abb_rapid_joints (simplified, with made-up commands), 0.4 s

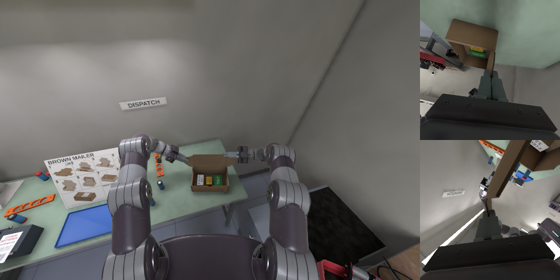R joints 14 70 11 63 -101 -98 -4, 546 -85 233, 0 100 1, -78 0 -62, 2. L joints 15 66 5 66 -128 -70 47, 566 153 156, 2 -77 -64, 100 4 -3, 6. Torso joints 787. Base. Camera 27 1 847, 72 0 -69, 1 -100 0
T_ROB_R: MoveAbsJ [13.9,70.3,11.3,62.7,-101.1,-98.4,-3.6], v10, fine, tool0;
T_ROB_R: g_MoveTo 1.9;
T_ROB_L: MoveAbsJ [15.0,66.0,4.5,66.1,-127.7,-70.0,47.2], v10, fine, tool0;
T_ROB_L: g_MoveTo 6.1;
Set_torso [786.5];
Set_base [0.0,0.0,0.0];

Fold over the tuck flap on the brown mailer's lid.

T_ROB_R: MoveAbsJ [14.3,68.8,16.9,61.6,-101.9,-97.1,-42.5], v60, fine, tool0;
T_ROB_R: g_MoveTo 0.2;
T_ROB_L: MoveAbsJ [15.1,66.0,4.5,66.1,-127.7,-70.1,47.3], v10, fine, tool0;
T_ROB_L: g_MoveTo 0.3;
Set_base [0.0,0.1,0.0];
